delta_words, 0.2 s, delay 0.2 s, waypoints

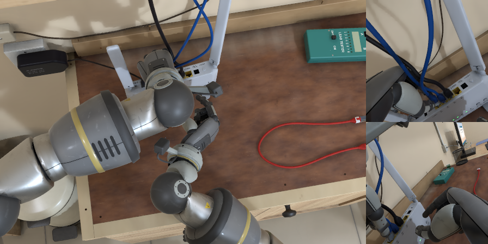R 18 827 294, -29 39 88, 95 0 31, 8, tips 13 24 105, 13 54 106, 6 36 62, -8 34 55, -18 33 50. L -32 804 342, 5 99 12, 33 10 -94, 0, tips 9 -32 104, 14 -46 105, 5 -38 53, -8 -36 47, -18 -35 42. Camera 916, 0 96 29, 100 0 0

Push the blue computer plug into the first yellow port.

R down 1 near 1 tipaway 0 close 1t501501500i500500499m500500499r500500499l500500500 L down 5t505483493i502519491m500500500r500500500l500500500
